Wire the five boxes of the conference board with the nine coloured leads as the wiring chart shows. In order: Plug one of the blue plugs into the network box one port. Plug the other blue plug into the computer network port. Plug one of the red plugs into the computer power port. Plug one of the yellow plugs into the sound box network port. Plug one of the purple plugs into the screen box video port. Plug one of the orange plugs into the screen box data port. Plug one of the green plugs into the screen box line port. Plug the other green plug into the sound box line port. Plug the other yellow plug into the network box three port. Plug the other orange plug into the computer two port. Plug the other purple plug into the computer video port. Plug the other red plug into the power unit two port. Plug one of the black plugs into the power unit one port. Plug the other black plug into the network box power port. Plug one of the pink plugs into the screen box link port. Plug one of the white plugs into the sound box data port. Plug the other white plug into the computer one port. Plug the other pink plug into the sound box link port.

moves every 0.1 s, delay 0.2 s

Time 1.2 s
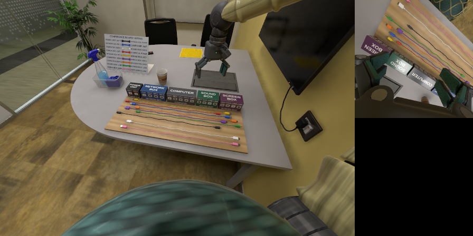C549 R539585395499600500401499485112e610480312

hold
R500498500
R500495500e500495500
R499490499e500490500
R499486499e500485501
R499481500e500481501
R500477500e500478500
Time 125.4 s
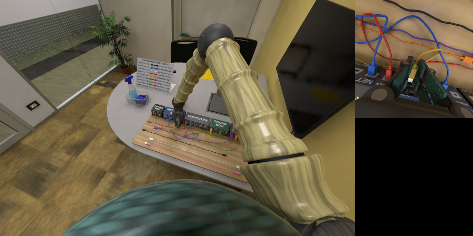C549 R501703414500600499406501535014e529540366

hold
hold
R500500501
R500500503
R501500504
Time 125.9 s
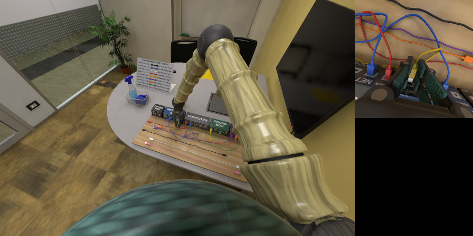C549 R501704414500600500406500535014e529540367

R501500504
R501500504
R501500504
R502500504
R502500505
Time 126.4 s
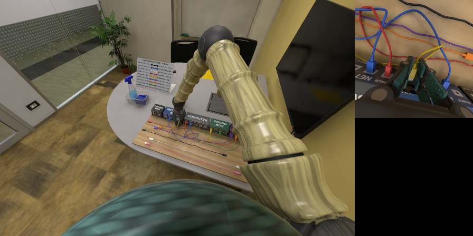C549 R502704417500600500406501535014e530541367

R502500506
R502500505
R502500506
R503500508
R503500508
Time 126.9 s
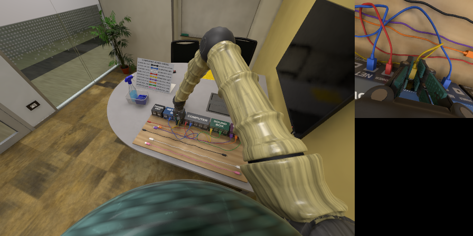C549 R502704418500600499406501535014e532542368

hold
hold
R500500502
R500499501501500500510
R500499500501500500507
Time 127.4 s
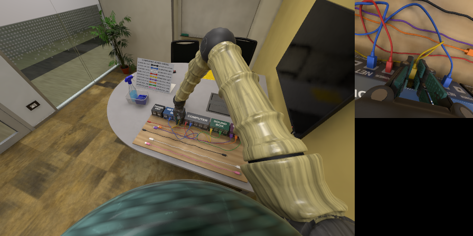C549 R503704419500600499406501535014e532543368

hold
hold
R498497500
R496485497500497500500
R493473493500492500500
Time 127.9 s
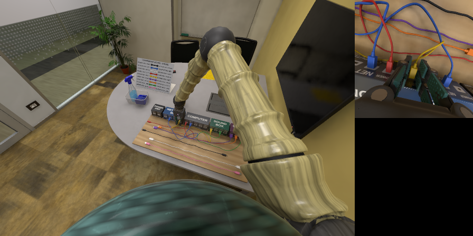C549 R503704419500600500406500535021e532542368

R487474491500483500503
R482483491500474500504
R480492494500471500500
R480496496499470500500e505503502
R481499496499470500500e506506503
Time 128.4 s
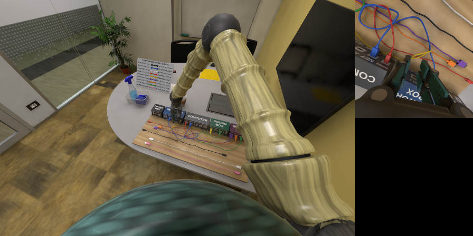C549 R496693416500600500400500505025e532533365

R482500496500471500504e505507503
R482501496500471500500e504508503
R481502496500470500500e503509503
R481504496500471500500e502511503
R481505496500471500503e502514504
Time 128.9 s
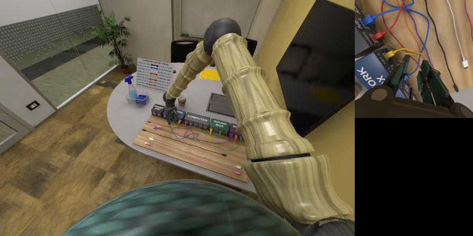C549 R486693413500600500414500450029e534536366

R481507496500471500500
R482511496500471500500
R485518496500475500500
R488522498500482501500
R494520499500490501500
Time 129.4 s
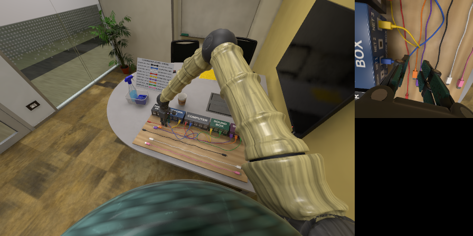C549 R475697411500600500453500411032e534544368

R498514499
R499508500501500500500
R499505499
hold
hold
